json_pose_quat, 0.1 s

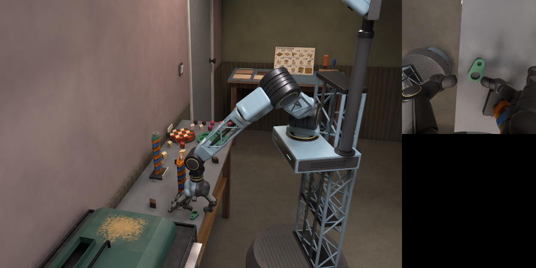R 614 222 27, -1 -4 -100, 96 -27 0, 48, tips 0 -37 158, 30 124 158, 0 34 160, -30 123 159. Base. Camera 708 1483 1017, -8 -90 -43, -99 10 -2
{"arm": {"position": [0.614, 0.222, 0.027], "rotation": [0.012, 0.797, 0.604, -0.017], "gripper": 0.048, "thumb": [0.000, -0.037, 0.158], "index": [0.030, 0.124, 0.158], "middle": [0.000, 0.034, 0.160], "ring": [-0.030, 0.123, 0.159]}, "base": [0.000, 0.000, 0.000]}

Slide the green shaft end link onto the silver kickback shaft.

{"arm": {"position": [0.628, 0.218, 0.014], "rotation": [0.013, 0.799, 0.601, 0.005], "gripper": 0.047, "thumb": [0.000, -0.036, 0.157], "ring": [-0.030, 0.125, 0.156]}}
